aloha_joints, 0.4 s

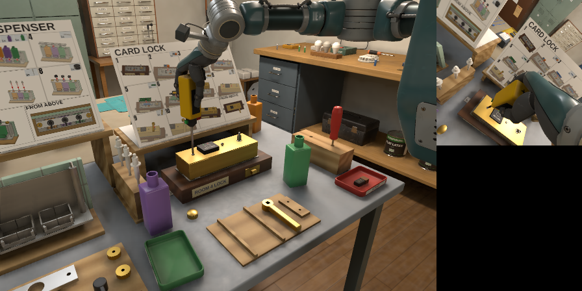R joints 89 7 -88 82 56 -73 67, 604 163 1057, -1 5 -100, 97 23 0, 36, tips 16 19 124, 23 70 125, 6 71 125, -10 43 56, -22 42 51. Torso joints 751. Camera -84 472 1288, 78 -44 -44, -50 -87 -1
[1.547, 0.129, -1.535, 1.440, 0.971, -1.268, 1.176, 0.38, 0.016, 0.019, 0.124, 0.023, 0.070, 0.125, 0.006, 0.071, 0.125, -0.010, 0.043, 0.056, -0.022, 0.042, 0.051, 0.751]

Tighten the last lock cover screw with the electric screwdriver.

[1.566, 0.128, -1.519, 1.451, 0.978, -1.298, 1.192, 0.22, 0.017, 0.049, 0.116, 0.021, 0.057, 0.121, 0.005, 0.055, 0.120, -0.010, 0.043, 0.056, -0.021, 0.042, 0.051, 0.752]
